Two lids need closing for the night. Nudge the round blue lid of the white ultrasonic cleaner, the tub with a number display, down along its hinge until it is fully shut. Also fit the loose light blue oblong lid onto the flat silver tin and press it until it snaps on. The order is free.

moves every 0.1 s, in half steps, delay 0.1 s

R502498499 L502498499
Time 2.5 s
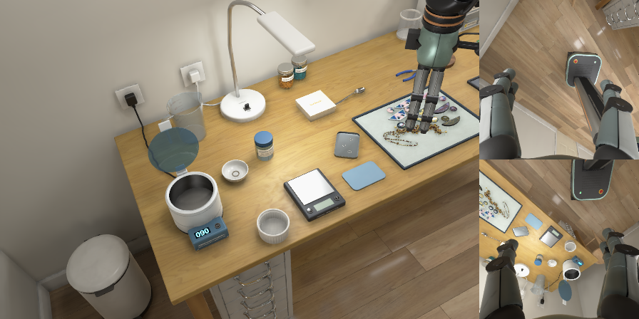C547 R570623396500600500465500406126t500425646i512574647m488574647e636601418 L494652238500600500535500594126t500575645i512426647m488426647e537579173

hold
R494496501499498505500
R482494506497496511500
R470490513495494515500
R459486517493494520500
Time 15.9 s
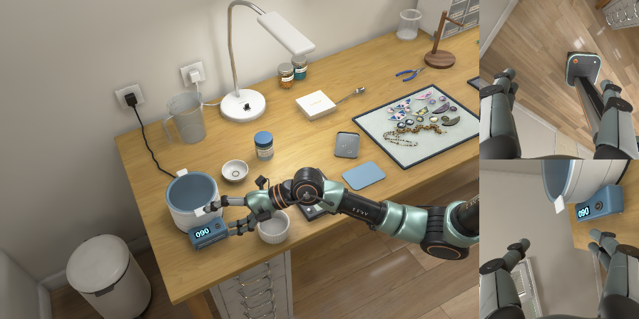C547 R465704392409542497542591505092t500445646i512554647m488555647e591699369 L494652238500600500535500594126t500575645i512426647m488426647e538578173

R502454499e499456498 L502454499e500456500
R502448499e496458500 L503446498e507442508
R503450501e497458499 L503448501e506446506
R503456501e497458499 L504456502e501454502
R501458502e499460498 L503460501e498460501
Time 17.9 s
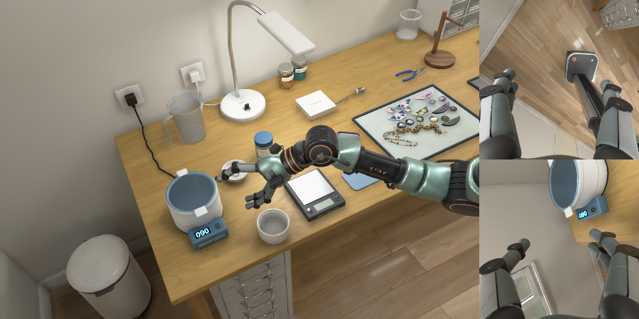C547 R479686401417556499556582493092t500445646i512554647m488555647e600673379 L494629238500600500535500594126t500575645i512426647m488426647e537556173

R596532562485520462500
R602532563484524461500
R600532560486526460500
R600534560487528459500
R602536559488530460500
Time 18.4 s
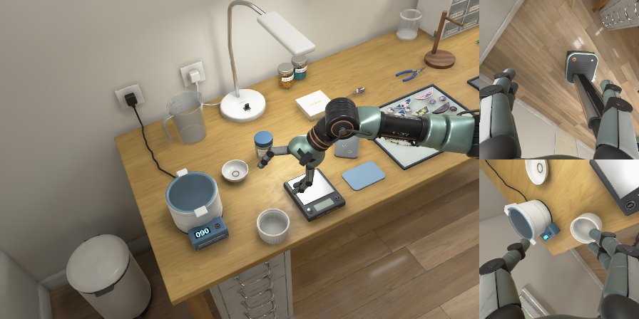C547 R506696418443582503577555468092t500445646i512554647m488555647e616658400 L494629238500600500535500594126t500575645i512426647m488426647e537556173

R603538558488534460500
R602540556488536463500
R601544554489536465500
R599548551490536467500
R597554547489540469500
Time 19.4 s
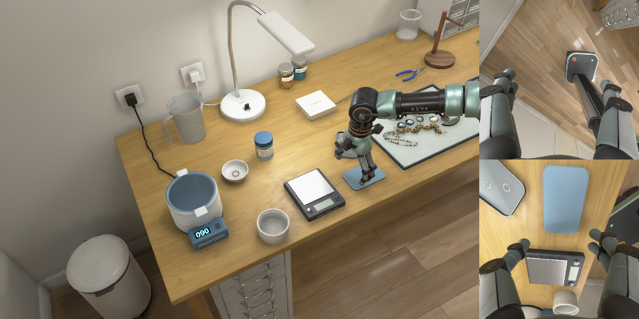C547 R557725444497600501550502414092t500445646i512554647m488555647e628642411 L495629239500600500535500594126t500575645i512426647m488426647e537556173

R532524511497514495500
R516512504501508497500
hold
hold
hold
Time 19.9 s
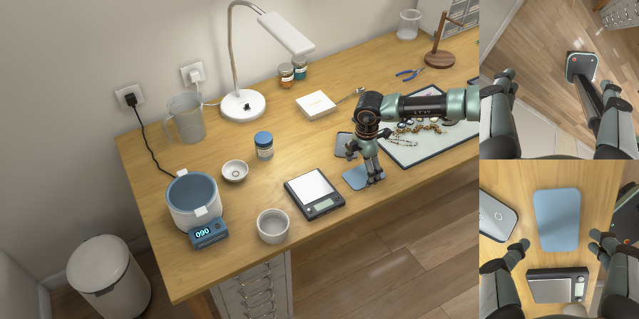C547 R563730446500600500541499409092t500445646i512554647m488555647e628643410 L494629238500600500535500594126t500575645i512426647m488426647e537555173

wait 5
R499500498
R499504498
R500508500
R502510499
R501508497
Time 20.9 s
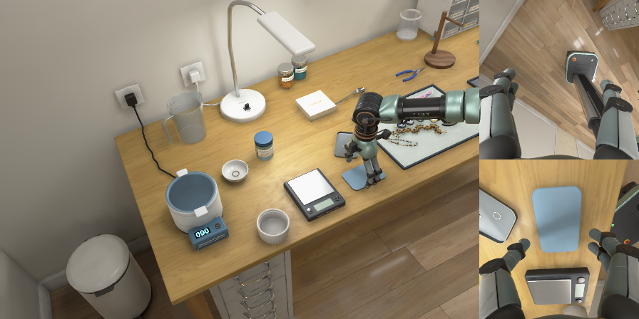C547 R563731446500600500542499409092t500445646i512554647m488555647e627645409 L494629238500600500535500594126t500575645i512426647m488426647e537555173

R501508497
R502508499
R500508500
R500508500
R502508499
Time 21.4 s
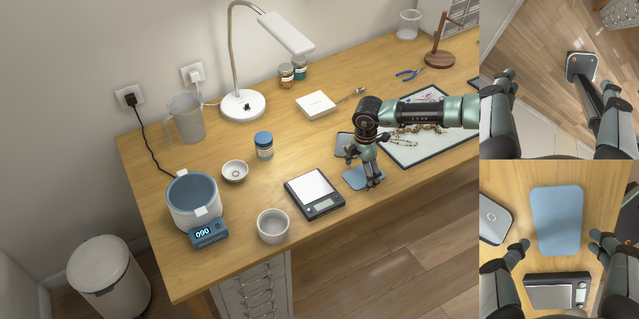C547 R563734445500600500542499409092t500445646i512554647m488555647e626647407 L494629238500600500535500594126t500575645i512426647m488426647e537555173

R502506499
R502506499
R502508499
R502508499
R502508499
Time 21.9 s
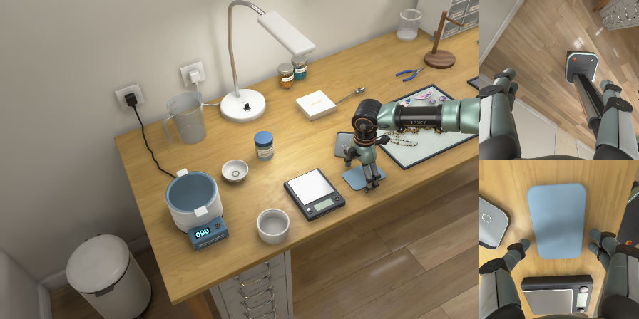C547 R563737445500600500542499409092t500445646i512554647m488555647e625649406 L494629238500600500535500594126t500575645i512426647m488426647e537555173

R502498499
hold
hold
hold
hold
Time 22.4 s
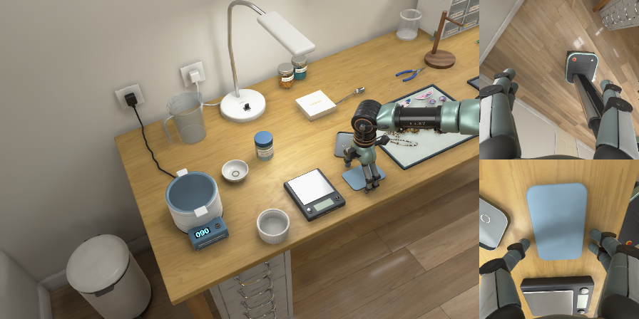C547 R563737446500600500542499409093t500445646i512554647m488555647e625650406 L494629239500600500535500594126t500575645i512426647m488426647e537555173

hold
Rt500504500i500497500m500496500
Rt500505500i500496500m500495500
Rt500505500i500496500m500495500
Ri500495500m500495500
Ri500495500m500495500
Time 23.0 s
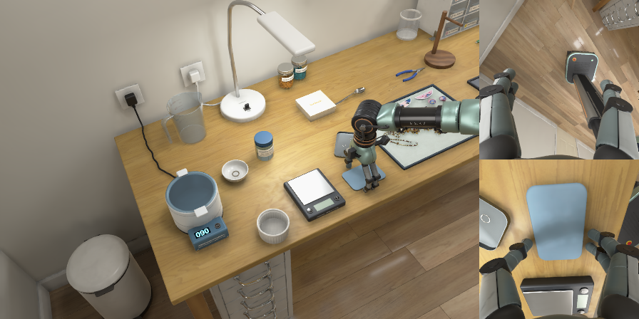C547 R563737445500600500542499409084t500449646i512551647m488550646e625650406 L494629238500600500535500594126t500575645i512426647m488426647e537555173

Rt500501500i500495500m500495500
R502500499t500502500i500495500m500495500
Rt500503500i500495500m500495500
Rt500504500i500495500m500495500
R500500500t500504500i500495500m500495500
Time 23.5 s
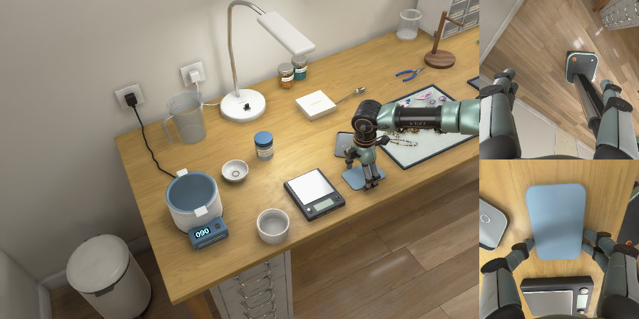C547 R563737445500600499542499409076t500452646i512545646m488544646e625650406 L494629238500600500535500594126t500575645i512426647m488426647e537555173

Rt500499500i500495500m500499500
Ri500495500
Rt500503500i500498500m500497500
Rt500505500i500499500
hold
Ri500498500m500497500
R502502499
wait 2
R502500499500502500500
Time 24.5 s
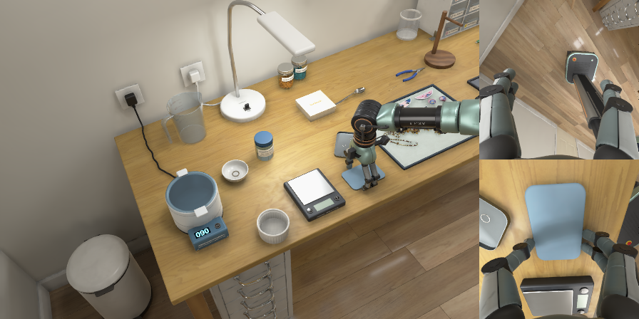C547 R563737445500600499542499409073t500453646i512543646m488543646e625650406 L494629238500600500535500594126t500575645i512426647m488426647e537555173

R502500496500508500500
R506500494500516500500
R508500493500524500500
R509500492500530500500
R510500489500534500500
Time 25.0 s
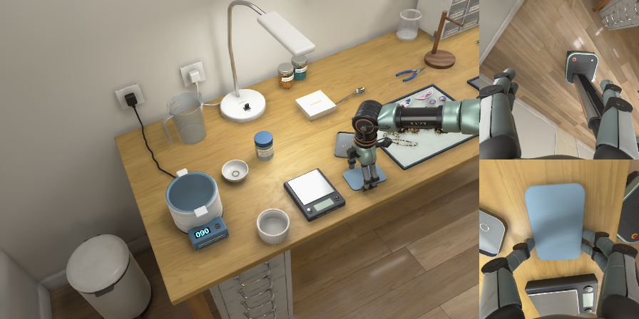C547 R563737445500600499528499404073t500453646i512543646m488543646e626649406 L494629238500600500535500594126t500575645i512426647m488426647e537555173

R510500489500536500500
R511500491500538500500
R511500491500536500500
R511500491500536500500
R510500489500536500500
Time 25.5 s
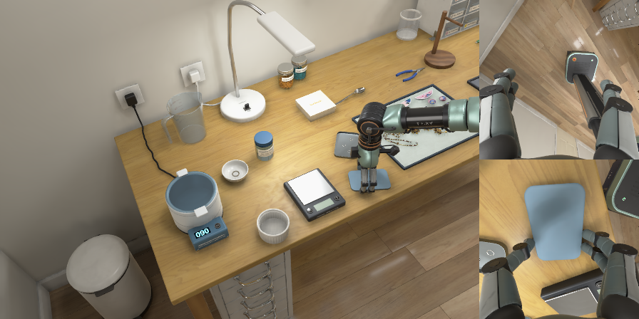C547 R565737442500600499496499400073t500453646i512543646m488543646e629647406 L494629238500600500535500594126t500575645i512426647m488426647e537555173

R510500489500538500500
R510500489500538500500
R511500491500536500500
R511500491500536500500
R511500491500536500500
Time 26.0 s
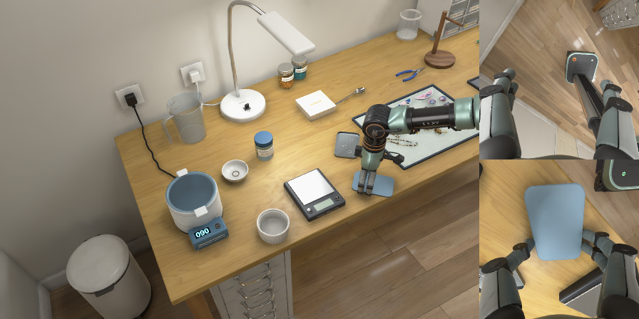C547 R568737440500600499462499408073t500453646i512543646m488543646e631645407 L494629238500600500535500594126t500575645i512426647m488426647e537555173

R508500490500536500500
R508500490500536500500
R511500491500538500500
R511500491500536500500
R511500491500536500500
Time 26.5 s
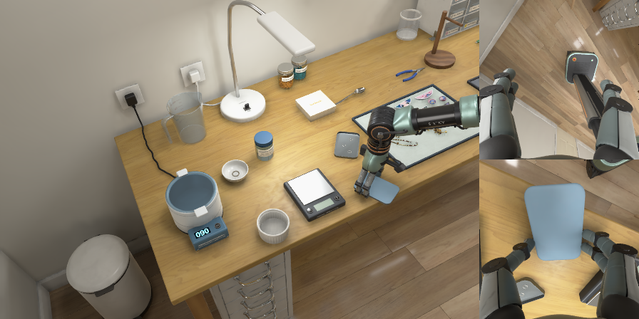C547 R570737437500600499433499426073t500453646i512543646m488543646e634643407 L494629238500600500535500594126t500575645i512426647m488426647e537555173

R508500490500536500500
R508500490500534500500
R509500492500532500500
R509500492500526500500
R511500487500520500500
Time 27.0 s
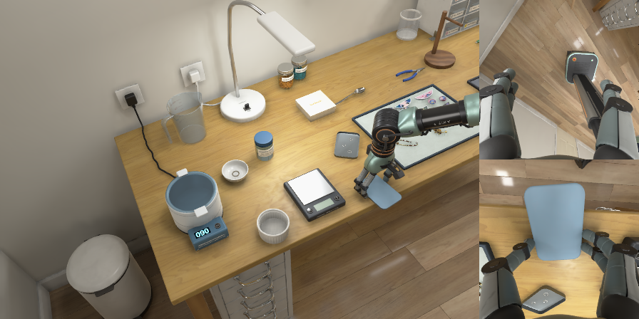C547 R572737435499600500413499451073t500453646i512543646m488543646e636640408 L494629238500600500535500594126t500575645i512426647m488426647e537555173

R512500484500514500500
R510500482
R509500483500502500500
hold
hold
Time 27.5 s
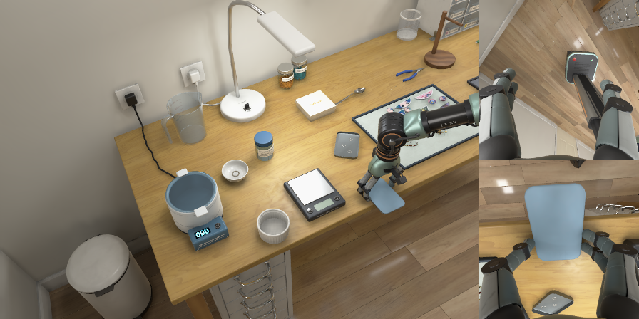C547 R574737432499600500409499459073t500453646i512543646m488543646e638637408 L494629238500600500535500594126t500575645i512426647m488426647e537555173

hold
Rt500502500i500499500m500498500
Rt500501500i500499500m500499500
Rt500499500i500501500m500501500
Rt500497500i500503500m500503500
R502500499t500496500i500505500m500505500
Rt500493500i500509500m500509500
Rt500493500i500510500m500510500
Ri500509500m500509500
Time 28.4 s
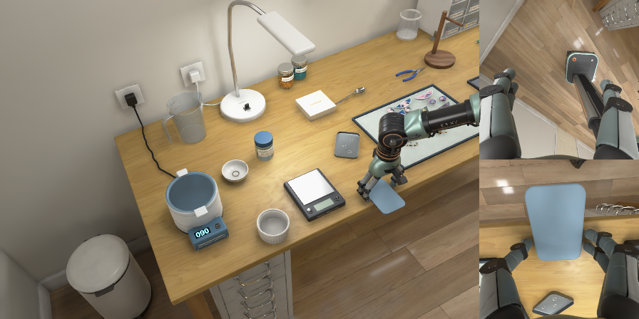C547 R574737431499600500409499459085t500447646i512549646m488549646e639637408 L495629238500600500535500594126t500575645i512426647m488426647e537555173

Rt500499500m500506500
hold
Ri500499500
Rt500501500i500497500m500501500
R503498494t500504500i500499500
R510498478t500506500i500498500m500497500
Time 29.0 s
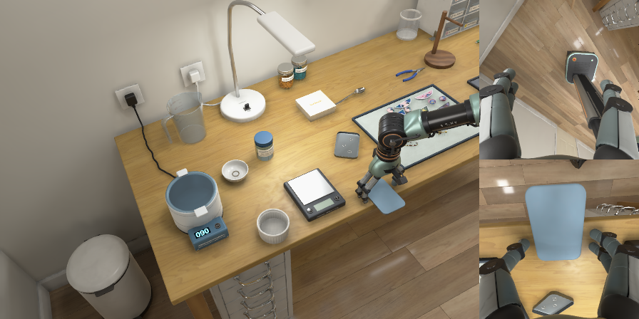C547 R574737431499600500409499459093t500445645i512554646m488556646e639637408 L495629238500600500535500594126t500575645i512426647m488426647e537555173

R519498466
R523498456
R521498457m500498500
R518500467t500497500
R511504480
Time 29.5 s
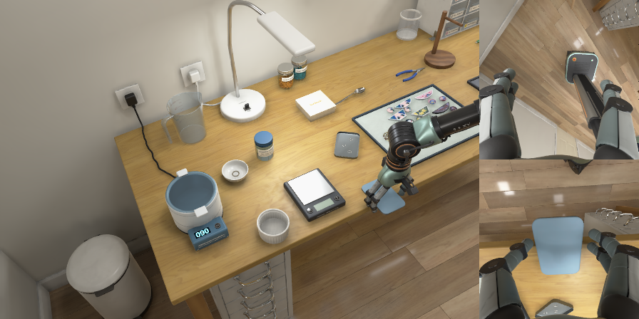C547 R579737422499600500409499459086t500450645i512553646m488553646e642632409 L495629238500600500535500594126t500575645i512426647m488426647e537555173

R506506490
R501506495
R502504499
hold
hold
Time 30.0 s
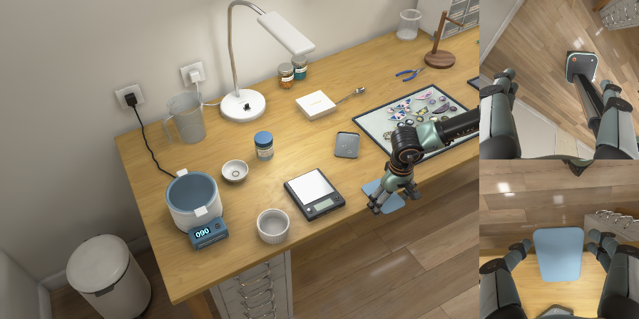C547 R580738420499600500409499459088t500447645i512553646m488552646e644634407 L495629238500600500535500594126t500575645i512426647m488426647e537555173

hold
Rt500505500i500494500m500494500
R502496499
Ri500494500m500494500
Ri500494500m500495500
Rt500501500i500494500m500495500
Rt500502500i500495500m500495500
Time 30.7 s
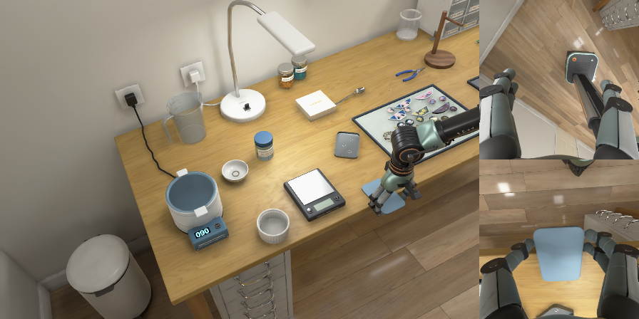C547 R580738420499600500409499459077t500452645i512546646m488546646e644633408 L495629238500600500535500594126t500575645i512426647m488426647e537555173

Rt500498500i500499500m500495500
Rt500502500i500498500m500498500
Rt500507500i500495500m500496500
Rt500513500i500491500m500493500
hold
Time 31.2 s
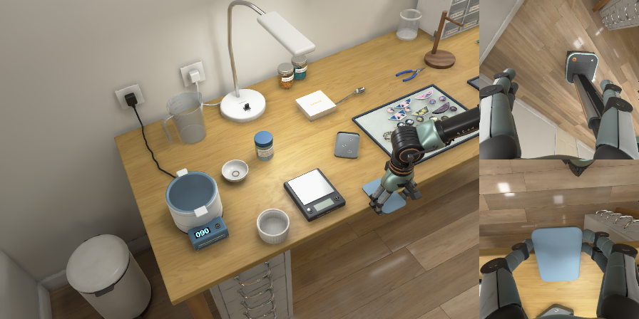C547 R580738420499600500409499459073t500452646i512542646m488543646e644633408 L495629238500600500535500594126t500575645i512426647m488426647e537555173

Rt500513499i500490499m500490499
hold
hold
R499486503500502500500
R496474509500504500500
R491476524502508499500
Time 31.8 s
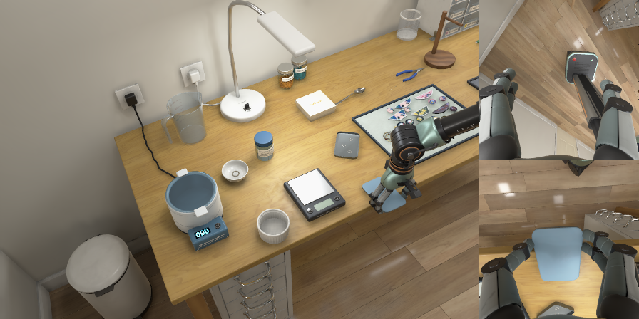C547 R580737420499600500409499459073t500453645i512542646m488542646e643631409 L495629238500600500535500594126t500575645i512426647m488426647e537555173

R485484541502514496500
R476490562502522496500
R469492578501526497500
R469492585502528499500
R466490592502532499500
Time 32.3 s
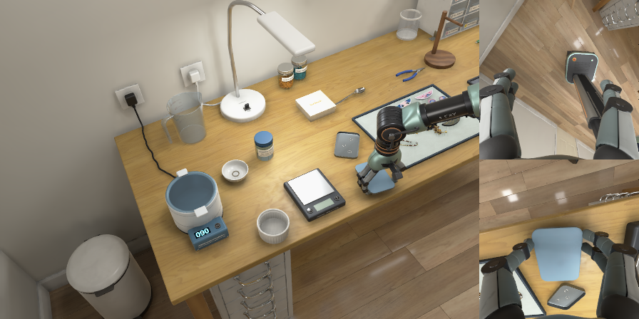C547 R574733436502600501403502476072t500453645i512542646m488542646e638633411 L495629238500600500535500594126t500575645i512426647m488426647e537555173

R465488595502534499500
R465486595500534500500
R468484593501532502500
R471482589502532503500
R474482578502528503500
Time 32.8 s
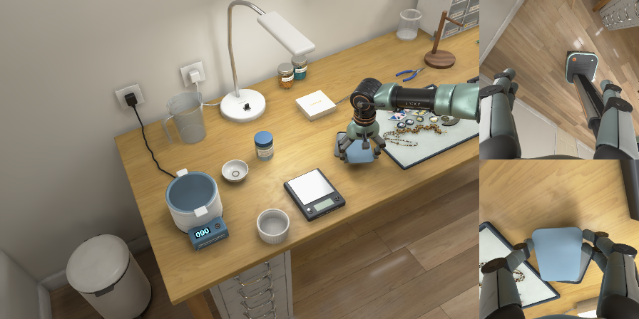C547 R564730462502600499400502508072t500453645i512542646m488542646e621645411 L494629239500600500535500594126t500575645i512426647m488426647e537555173

R479484563502524503500
R484486549504518502500
R490490531503512501500
R496494514
hold
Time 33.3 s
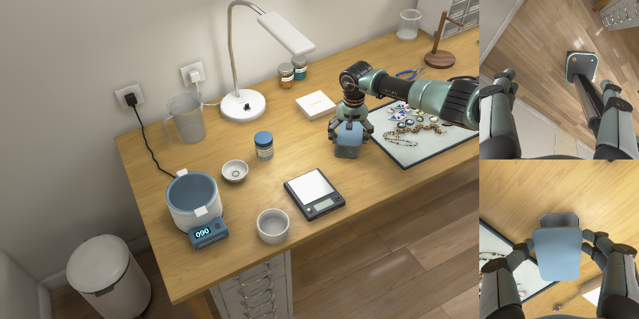C547 R559727476499600499403500525072t500453645i512542646m488542646e605646414 L494629239500600500535500594126t500575645i512426647m488426647e537556173

hold
hold
hold
hold
R502498499500502500500
hold
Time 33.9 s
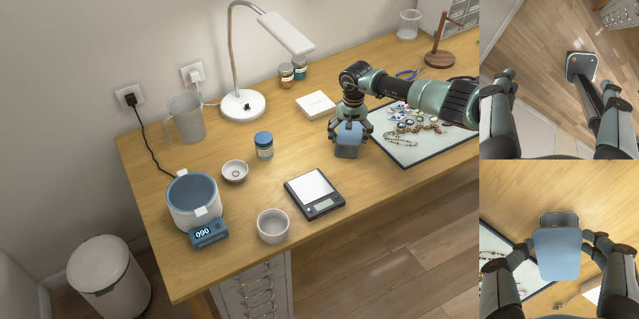C547 R559727476500600500403500525072t500453645i512542646m488542646e604646414 L494629239500600500535500594126t500575645i512426647m488426647e537556173

hold
R500500496
R499504494
R499508494
R497508495
R497506495
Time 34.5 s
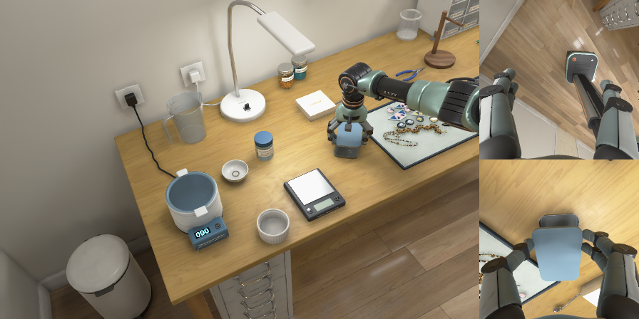C547 R559728475500600500403500526072t500453645i512542646m488542646e604647413 L494629239500600500535500594126t500575645i512426647m488426647e537555173

R499506494
R499506494
R499508494
R499508494
R499508494
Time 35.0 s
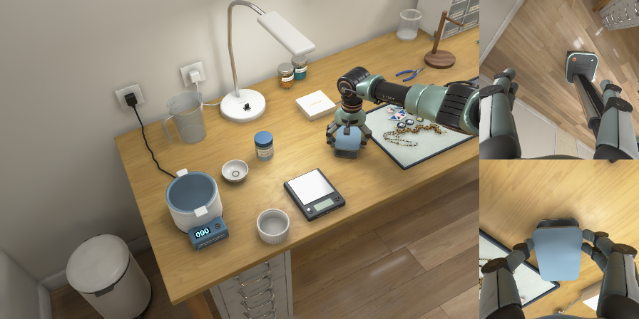C547 R558730474500600500403500526072t500453645i512542646m488542646e603648412 L494629239500600500535500594126t500575645i512426647m488426647e537556173

R499508494
R500508496
R500508496
R500508496
R501508497
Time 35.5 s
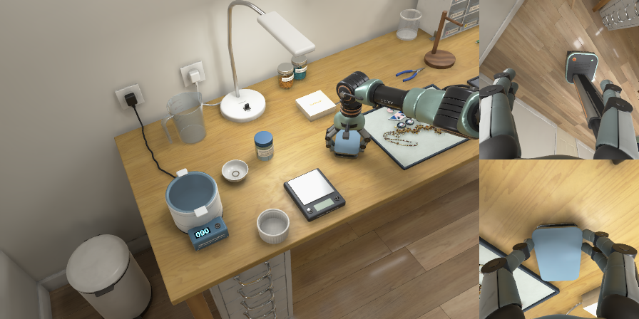C547 R558734473500600500403500526072t500453645i512542646m488542646e601649411 L494629239500600500535500594126t500575645i512426647m488426647e537556173

R501506497
R501504497
R502504499
R502504499
R502504499
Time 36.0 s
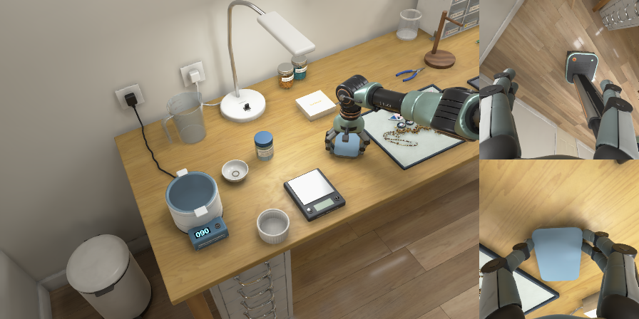C547 R557736472500600500403500526072t500453645i512542646m488542646e600650411 L494629239500600500535500594126t500575645i512426647m488426647e537556173

R500504500
R500504500
R502506499
R502498499
hold
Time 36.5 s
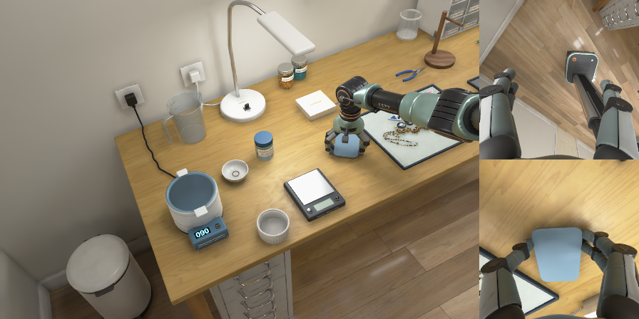C547 R557737473499600500403499526072t500452645i512542646m488542646e598650411 L495629238500600500535500594126t500575645i512426647m488426647e537556173

hold
hold
hold
hold
Rt500508500i500495500m500495500
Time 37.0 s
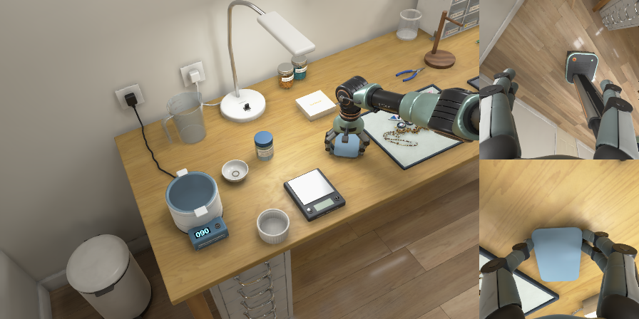C547 R557737473499600500403500526072t500452645i512542646m488542646e599650411 L494629238500600500535500594126t500575645i512426647m488426647e537556173

Rt500501500i500499500m500499500
Rt500499500i500501500m500501500
Rt500498500i500502500m500502500
Rt500497500i500504500m500504500
Rt500494500i500509500m500509500
Rt500495500m500510500
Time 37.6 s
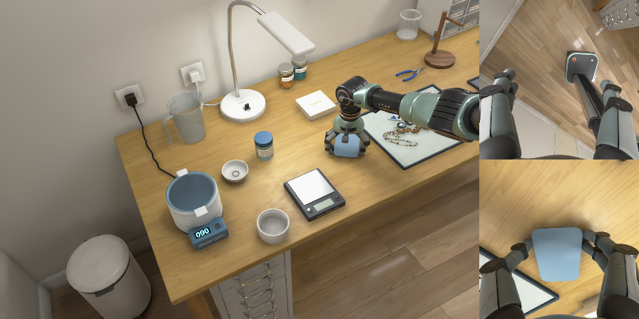C547 R557737473500600500403500526079t500449645i512545646m488545646e599650411 L494629238500600500535500594126t500575645i512426647m488426647e537556173

Rt500499500m500509500
Ri500502500m500503500
Rt500502500m500499500
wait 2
R502496496
R502492496
R502486499
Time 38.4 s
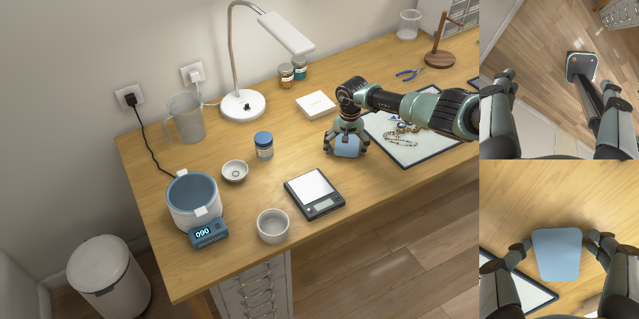C547 R557737473500600500403500526088t500447645i512552646m488552646e599650411 L494629239500600500535500594126t500575645i512426647m488426647e537556173

R500480500
R502478499
R502482499
R502488499
R502492499
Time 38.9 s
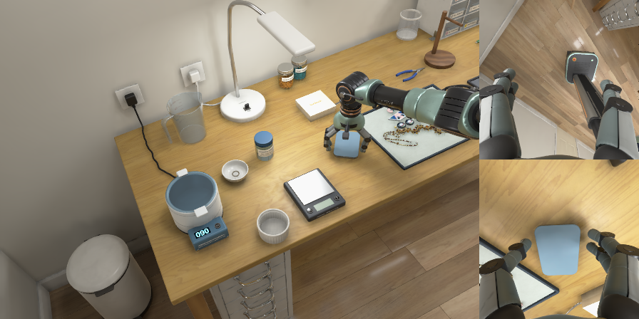C547 R557733473500600500403500526088t500447645i512552646m488552646e602649411 L494629239500600500535500594126t500575645i512426647m488426647e537556173

hold
hold
R504498502t500502500i500497500m500497500
R506498506t500510500i500489500m500488500
R508498509t500511500i500487500m500487500
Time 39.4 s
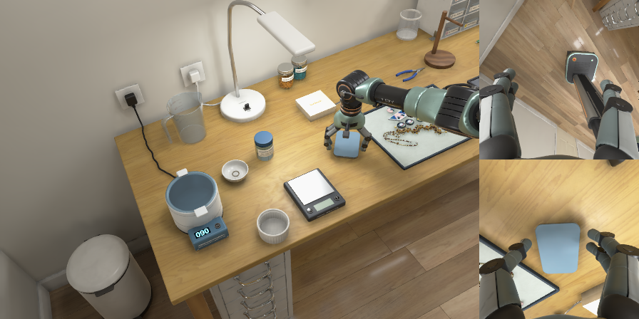C547 R558732473500600500403500526085t500448645i512550646m488550646e602649412 L494629239500600500535500594126t500575645i512426647m488426647e537556173

R507498512t500509500i500488500m500488500
R508498514t500506500i500488500m500488500
R509498511t500504500i500488500m500488500
R508496509t500508500i500488500m500488500
R507498508t500512500i500495500m500495500
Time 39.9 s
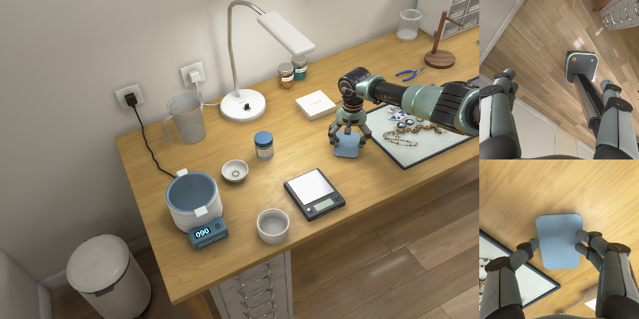C547 R559732476500600500403500526056t500460645i512533646m488533646e600648413 L494629239500600500535500594126t500575645i512426647m488426647e537556173

R503500505t500512500i500495500m500496500
R501504502t500503499i500496499m500496499
R502504499t500512496i500487497m500487497
R501506497t500504500i500498500m500498500
R501506497t500512498i500494499m500494499
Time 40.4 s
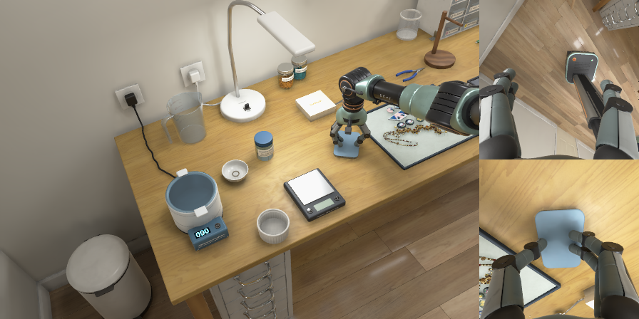C547 R560733478500600500403500526028t500476643i512520645m488520645e598647413 L494629239500600500535500594126t500575645i512426647m488426647e537556173

R501506497t500497502i500506502m500506502
R502504499
R502506499t500493502
R502510499t500494501i500506501m500506501
Rt500494501i500506501m500506501
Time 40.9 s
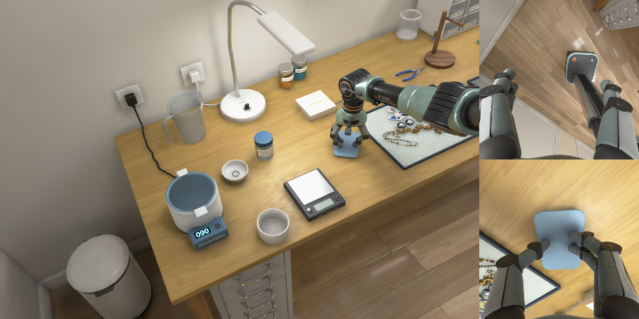C547 R560734478499600500403499526027t500477644i512522646m488521646e596647413 L495629238500600500535500594126t500575645i512426647m488426647e537556173

R503510498t500493502i500507502m500507502
Rm500507502
R503502498t500494502i500507502m500507502
R503494498t500494502
R502486499t500495502m500505501
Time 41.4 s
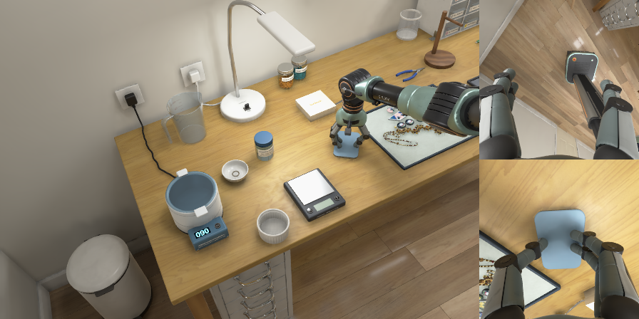C547 R560734478500600500403500526037t500473646i512526647m488526647e596647413 L494629238500600500535500594126t500575645i512426647m488426647e537555173

R502480499t500500501i500501500m500501500
R502484496t500503499i500497499m500497499
Ri500496499m500496499
R502496499
hold
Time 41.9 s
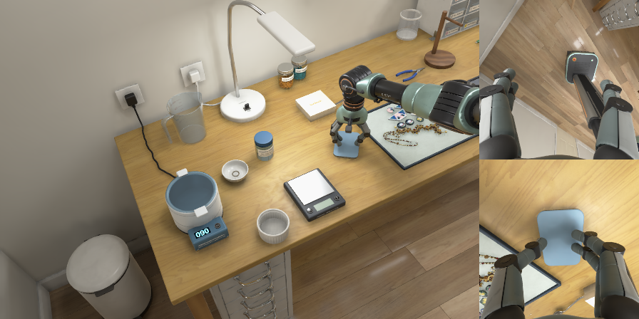C547 R560731477500600500403500526037t500473646i512526647m488526647e599647413 L495629238500600500535500594126t500575645i512426647m488426647e538556173

R500496500t500496500i500504500m500504500
R501482497t500488500i500513500m500512500
R504466495t500480500i500520500m500520500
R507450489t500475500i500525500m500525500
R510440478t500475500i500527500m500527500
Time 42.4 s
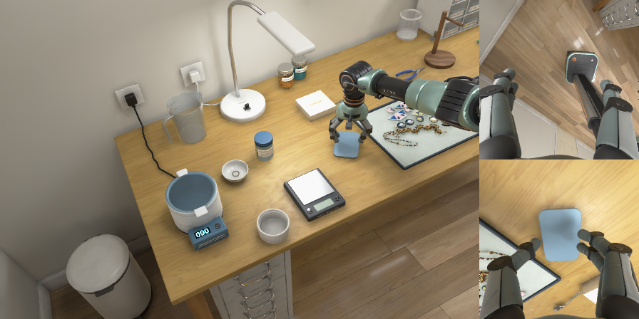C547 R560727477500600500403500526064t500458646i512540647m488540647e603646414 L494629239500600500535500594126t500575645i512426647m488426647e537556173

R514434464t500473499i500523500m500523500
R517436453t500481500i500518500m500518500
R516442451i500513499m500514499
R514452460t500494499
R511462468
